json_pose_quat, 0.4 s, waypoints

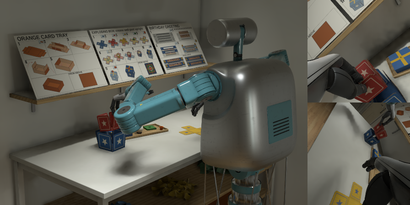R 413 -229 124, 13 -12 -98, 43 90 -5, 96, tips 15 -28 114, 21 121 114, 4 122 115. L 566 240 172, 23 3 -97, -96 -19 -23, 0, tips 15 -40 124, 21 -52 126, 4 -53 125. Base. Camera -1038 1564 740, 70 -68 -24, -69 -72 1
{"right": {"position": [0.413, -0.229, 0.124], "rotation": [0.079, 0.217, 0.972, -0.044], "gripper": 0.096, "thumb": [0.015, -0.028, 0.114], "index": [0.021, 0.121, 0.114], "middle": [0.004, 0.122, 0.115]}, "left": {"position": [0.566, 0.240, 0.172], "rotation": [0.084, -0.766, 0.633, -0.081], "gripper": 0.000, "thumb": [0.015, -0.040, 0.124], "index": [0.021, -0.052, 0.126], "middle": [0.004, -0.053, 0.125]}, "base": [0.000, 0.000, 0.000]}

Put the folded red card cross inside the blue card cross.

{"left": {"position": [0.568, 0.240, 0.121], "rotation": [0.077, -0.764, 0.636, -0.080], "thumb": [0.016, -0.052, 0.120], "index": [0.020, -0.043, 0.122], "middle": [0.004, -0.049, 0.124]}}
